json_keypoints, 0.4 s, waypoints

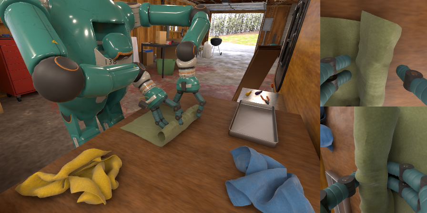R 429 -32 835, 74 0 -68, -68 -1 -74, 27, tips 0 -22 145, 12 23 147, -12 23 147. L 435 77 838, 16 0 -99, 99 1 16, 61, tips 0 40 146, 12 -38 147, -12 -38 147. Base. Camera 655 -511 1138, -47 78 -41, 85 53 3
{"right": {"points": [340.4, -31.4, 915.6, 445.0, -31.6, 852.0, 412.9, -32.2, 817.1], "thumb": [0.0, -21.6, 145.2], "index": [11.5, 22.9, 147.4], "middle": [-11.5, 23.0, 147.4]}, "left": {"points": [416.2, 76.9, 956.4, 474.7, 77.3, 844.1, 395.2, 76.8, 831.5], "thumb": [0.0, 39.5, 145.6], "index": [11.5, -38.2, 146.6], "middle": [-11.5, -38.1, 146.6]}, "base": [0.0, 0.0, 0.000]}

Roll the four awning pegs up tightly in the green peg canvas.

{"right": {"points": [340.4, -31.4, 915.5, 439.6, -31.8, 846.1, 417.7, -32.2, 822.3], "thumb": [0.0, -10.0, 141.6], "index": [11.5, 11.8, 144.1], "middle": [-11.5, 10.8, 143.6]}, "left": {"points": [447.5, 77.0, 956.5, 477.0, 77.6, 833.3, 396.5, 76.7, 840.5], "thumb": [0.0, 40.0, 145.4], "index": [11.5, -38.6, 146.4], "middle": [-11.5, -38.3, 146.3]}}
